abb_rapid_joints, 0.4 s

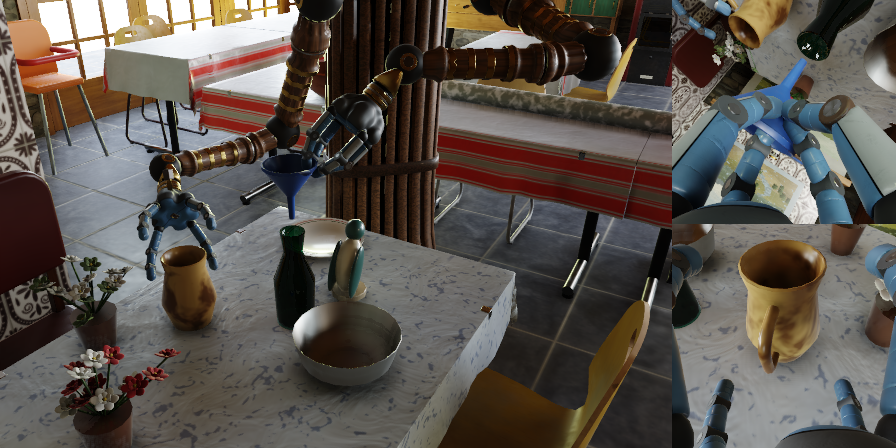R joints -16 -26 74 103 88 -64 62, 406 -648 140, 92 10 -38, -19 -73 -66, 188, tips 0 -104 179, 104 0 179, 0 104 180, -103 0 180. L joints 9 79 -94 109 -122 48 -151, 530 -345 365, 14 -71 -69, -14 68 -72, 8, tips 0 9 177, 13 -1 179, -1 -19 180, -13 -1 179. Torso joints 421. Camera 1661 -555 816, -87 20 -45, 22 98 0
T_ROB_R: MoveAbsJ [-15.9,-25.9,73.6,103.2,87.8,-64.4,62.1], vmax, fine, tool0;
T_ROB_R: g_MoveTo 187.6;
T_ROB_R: Set_thumb [0.0,-103.6,179.2];
T_ROB_R: Set_index [103.6,-0.3,179.4];
T_ROB_R: Set_middle [0.3,103.7,179.6];
T_ROB_R: Set_ring [-103.4,-0.3,179.6];
T_ROB_L: MoveAbsJ [9.4,78.7,-93.5,108.9,-122.1,47.7,-151.1], vmax, fine, tool0;
T_ROB_L: g_MoveTo 8.0;
T_ROB_L: Set_thumb [0.0,9.1,177.5];
T_ROB_L: Set_index [12.8,-1.5,179.5];
T_ROB_L: Set_middle [-0.6,-18.6,180.2];
T_ROB_L: Set_ring [-13.2,-0.9,178.9];
Set_torso [421.3];

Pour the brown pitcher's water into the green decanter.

T_ROB_R: MoveAbsJ [-22.5,-22.4,76.6,99.0,85.2,-63.2,60.7], vmax, fine, tool0;
T_ROB_R: g_MoveTo 167.7;
T_ROB_R: Set_thumb [0.0,-94.8,179.3];
T_ROB_R: Set_index [91.8,-0.3,179.5];
T_ROB_R: Set_middle [0.3,93.2,179.7];
T_ROB_R: Set_ring [-92.8,-0.3,179.6];
T_ROB_L: g_MoveTo 0.0;
T_ROB_L: Set_thumb [0.0,7.8,176.5];
T_ROB_L: Set_index [8.9,-5.1,177.0];
T_ROB_L: Set_middle [-0.4,-10.4,176.5];
T_ROB_L: Set_ring [-9.2,-4.4,176.9];
